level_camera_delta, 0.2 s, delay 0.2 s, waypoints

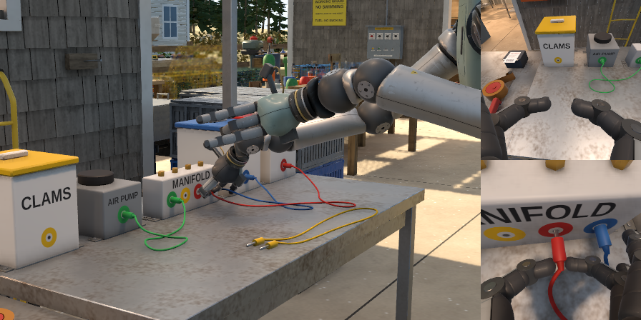R -84 437 1928, -47 73 50, 60 -15 78, 9, tips 0 -15 129, 23 79 145, 0 12 131, -23 79 145. L -21 185 1322, -83 38 40, 48 14 87, 22, tips 0 21 129, 23 -99 132, 0 -19 131, -23 -100 131. Base. Camera 1286, 0 17 98, 100 0 0

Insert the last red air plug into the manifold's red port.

R501499500500500501501t500499500i500501499m500501500r500501500 L499501500499500500500t500500500i500496496m500499500r500497497 B500500500
